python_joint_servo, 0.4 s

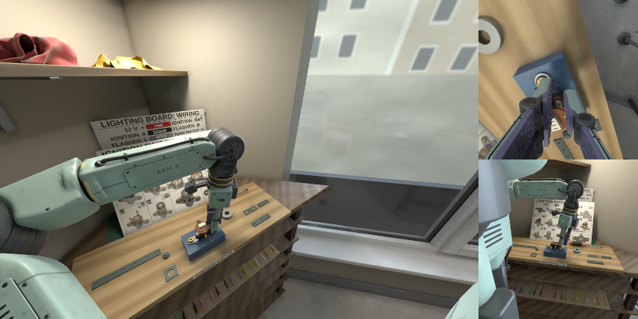R joints -39 115 70 120 -118 -102 20, 559 -140 103, 5 16 -99, -96 29 0, 12. Torso joints 586. Base. Camera 236 -44 485, 77 -43 -47, -48 -87 0
arm.servo_j([-0.681, 2.008, 1.224, 2.103, -2.058, -1.782, 0.358])
arm.gripper.move(0.012)
torso.move(0.586)
base.move(0.000, 0.000, 0.000)

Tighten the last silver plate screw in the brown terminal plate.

arm.servo_j([-0.682, 1.943, 1.169, 2.148, -2.003, -1.820, 0.601])
arm.gripper.move(0.008)
